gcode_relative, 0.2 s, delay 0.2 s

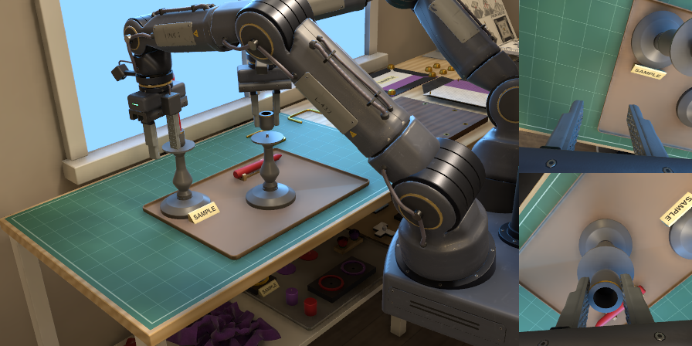R 528 -3 197, 0 0 -100, 77 64 0, 31. L 600 237 206, -1 -1 -100, 0 -100 1, 46. Base. Camera -233 1010 668, 56 -71 -43, -80 -59 -5

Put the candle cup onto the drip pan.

T1 G91 G1 X0.1 Y0.7 Z-4.8 A0.0 B0.0 C0.0 S22.3
